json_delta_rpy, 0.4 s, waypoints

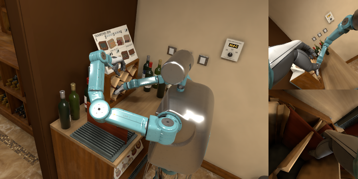R 640 -390 145, 97 -23 0, 16 66 -73, 5, tips 15 36 124, 21 56 125, 4 55 125. L 416 -66 494, -17 -37 -91, 10 92 -39, 30, tips 15 -24 125, 21 -69 126, 4 -69 126. Base. Camera -20 944 1053, 27 -81 -52, -92 -37 10

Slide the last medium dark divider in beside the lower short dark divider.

{"right": {"position": {"x": 1.1, "y": -0.2, "z": 1.0}, "rotation": {"roll": 0.0, "pitch": -0.1, "yaw": 0.0}, "grip": 0.12, "thumb": {"thumb_x": 0.3, "thumb_y": -4.2, "thumb_z": 0.2}, "index": {"index_x": 0.0, "index_y": 4.5, "index_z": 0.2}, "middle": {"middle_x": 0.0, "middle_y": 4.4, "middle_z": 0.3}}, "left": {"position": {"x": 0.3, "y": 0.1, "z": -0.1}, "thumb": {"thumb_x": 0.2, "thumb_y": -0.5, "thumb_z": 0.0}, "index": {"index_x": 0.0, "index_y": -0.1, "index_z": 0.0}, "middle": {"middle_x": 0.0, "middle_y": -0.1, "middle_z": 0.0}}, "base": {"forward": 0.2, "left": 0.0, "turn_left": 0.0}}
